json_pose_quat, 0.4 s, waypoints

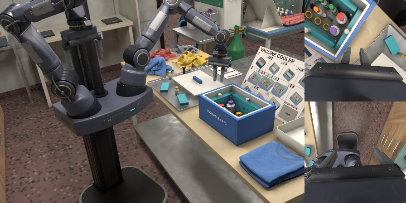R 331 -200 504, 0 0 -100, 0 -100 0, 110. L 344 505 175, 7 -21 -97, -95 -30 0, 26. Base. Camera 1310 -645 883, -71 52 -48, 63 77 -10
{"right": {"position": [0.331, -0.200, 0.504], "rotation": [0.001, 1.000, 0.000, -0.001], "gripper": 0.110}, "left": {"position": [0.344, 0.505, 0.175], "rotation": [0.065, 0.800, -0.589, 0.092], "gripper": 0.026}, "base": [0.000, 0.000, 0.000]}

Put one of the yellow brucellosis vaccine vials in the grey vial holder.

{"right": {"rotation": [0.001, 1.000, 0.000, 0.000]}, "left": {"position": [0.207, 0.580, 0.159], "rotation": [0.038, 0.886, -0.457, 0.070], "gripper": 0.029}}
